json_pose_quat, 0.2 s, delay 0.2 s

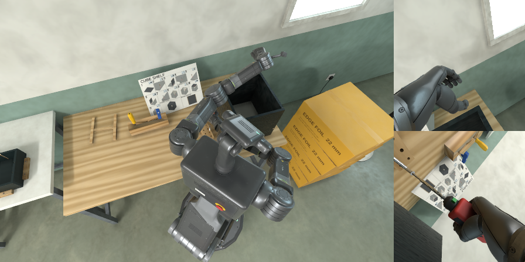R 387 297 1031, 92 39 -8, -39 91 -13, 0, tips 19 38 119, 20 51 121, 6 31 98, -10 35 107, -24 47 99. L 766 199 1170, 45 3 -89, -63 -70 -34, 48, tips 15 -16 125, 21 -78 126, 4 -78 125, -12 -78 122, -27 -81 110. Base. Camera -278 -88 2033, 41 31 -86, 58 -81 -2
{"right": {"position": [0.387, 0.297, 1.031], "rotation": [0.671, -0.193, 0.711, 0.089], "gripper": 0.000, "thumb": [0.019, 0.038, 0.119], "index": [0.020, 0.051, 0.121], "middle": [0.006, 0.031, 0.098], "ring": [-0.010, 0.035, 0.107], "little": [-0.024, 0.047, 0.099]}, "left": {"position": [0.766, 0.199, 1.170], "rotation": [0.101, -0.898, 0.374, -0.209], "gripper": 0.048, "thumb": [0.015, -0.016, 0.125], "index": [0.021, -0.078, 0.126], "middle": [0.004, -0.078, 0.125], "ring": [-0.012, -0.078, 0.122], "little": [-0.027, -0.081, 0.110]}, "base": [0.000, 0.000, 0.000]}

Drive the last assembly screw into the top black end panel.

{"right": {"position": [0.344, 0.259, 1.040], "rotation": [0.641, -0.159, 0.747, 0.076], "thumb": [0.020, 0.069, 0.105], "index": [0.019, 0.034, 0.113], "middle": [0.006, 0.023, 0.083], "ring": [-0.010, 0.033, 0.105], "little": [-0.019, 0.038, 0.094]}, "left": {"index": [0.021, -0.077, 0.126], "middle": [0.004, -0.078, 0.126]}}
